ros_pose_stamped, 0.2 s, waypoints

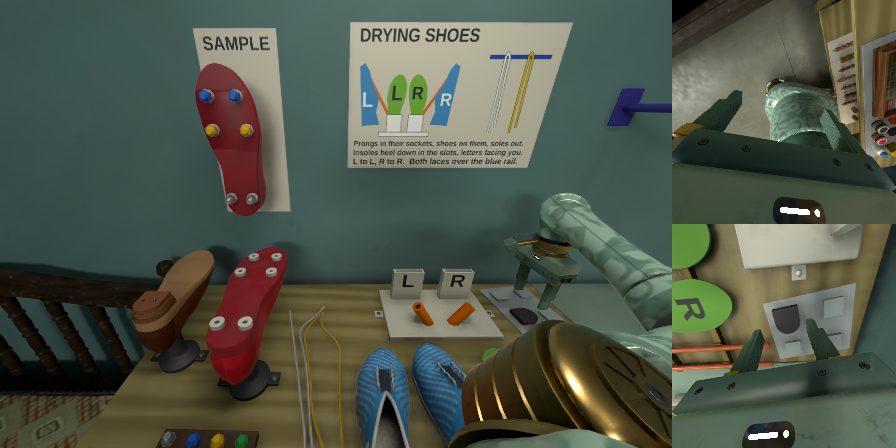R 76 -745 852, 0 2 -100, 69 -72 -1, 59. L 313 177 724, 0 0 -100, 0 -100 0, 110. Base. Head -55 25. Camera 181 -75 1267, 52 -74 -42, -82 -57 0
right_pose: {position: {x: 0.0761, y: -0.7446, z: 0.8520}, orientation: {x: -0.928, y: -0.372, z: -0.003, w: 0.008}}
right_gripper: {position: 0.0591}
left_pose: {position: {x: 0.3130, y: 0.1772, z: 0.7242}, orientation: {x: 1.000, y: 0.000, z: -0.001, w: 0.001}}
left_gripper: {position: 0.1100}
base: {forward: 0.0000, left: 0.0000, turn_left: 0.000}
head: {pan: -0.959, tilt: 0.437}

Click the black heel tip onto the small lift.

right_pose: {position: {x: 0.0692, y: -0.7552, z: 0.8179}, orientation: {x: -0.929, y: -0.371, z: 0.001, w: 0.006}}
left_pose: {position: {x: 0.3131, y: 0.1774, z: 0.7240}, orientation: {x: 1.000, y: 0.000, z: 0.000, w: 0.000}}
base: {forward: 0.0001, left: -0.0003, turn_left: 0.001}
